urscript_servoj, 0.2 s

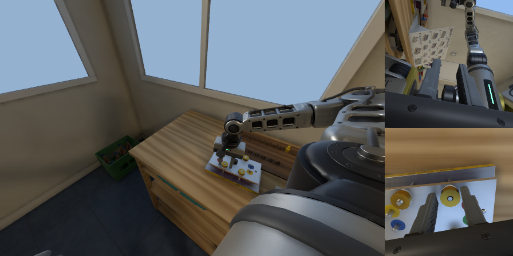R joints 80 96 -104 124 77 -70 -85, 276 -402 868, -1 0 -100, 90 43 -1, 34. L joints 103 52 -147 109 -159 -65 127, 302 102 1001, -32 -95 0, -1 0 100, 25. Torso joints 429. Base. Camera 105 -58 1318, 60 -54 -59, -67 -75 0
servoj([1.3964, 1.6804, -1.8135, 2.1702, 1.3479, -1.2302, -1.4906]) # right
rq_move(175) # right
servoj([1.8058, 0.9131, -2.5612, 1.8973, -2.7790, -1.1405, 2.2186]) # left
rq_move(198) # left
set_torso([0.429])
set_base([0.000, 0.000, 0.0000])

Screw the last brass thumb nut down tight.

servoj([1.3557, 1.6839, -1.7770, 2.1728, 1.3472, -1.2184, -2.0229]) # right
set_base([0.000, 0.000, 0.0003])
